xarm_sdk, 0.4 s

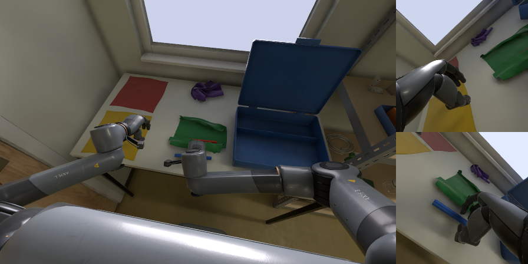R 427 84 814, 1 1 -100, 100 6 1, 13, tips 17 26 108, 26 67 109, 6 44 75, -13 40 67. L 466 301 891, 17 1 -99, -99 0 -17, 34, tips 17 -22 123, 26 -72 125, 6 -72 125, -15 -72 121. Base. Head 10 56. Camera 120 12 1476, 55 10 -83, 17 -99 0
right.set_servo_cartesian([427.2, 83.9, 814.0, 179.5, -0.4, 93.6])
right.set_gripper_position(115)
right.move_thumb(17.3, 25.8, 107.7)
right.move_index(25.8, 66.8, 108.9)
right.move_middle(5.6, 43.9, 74.9)
right.move_ring(-13.1, 40.4, 66.7)
left.set_servo_cartesian([466.1, 301.0, 890.8, -170.3, 0.3, -89.9])
left.set_gripper_position(302)
left.move_thumb(17.2, -21.6, 123.5)
left.move_index(25.8, -72.0, 125.0)
left.move_middle(5.6, -72.3, 124.7)
left.move_ring(-14.9, -72.4, 121.2)
base.move(0.0, 0.0, 0.0)
head.move(9.9, 56.0)

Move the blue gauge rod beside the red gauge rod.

right.set_servo_cartesian([426.7, 84.0, 810.6, 179.5, -0.4, 93.6])
right.set_gripper_position(114)
right.move_thumb(16.7, 25.6, 107.3)
right.move_index(25.7, 66.8, 108.5)
right.move_middle(5.6, 43.9, 74.8)
left.set_gripper_position(303)
left.move_thumb(17.1, -20.9, 123.3)
left.move_index(25.5, -72.0, 125.0)
left.move_middle(5.6, -72.2, 124.4)
left.move_ring(-15.1, -71.9, 120.9)
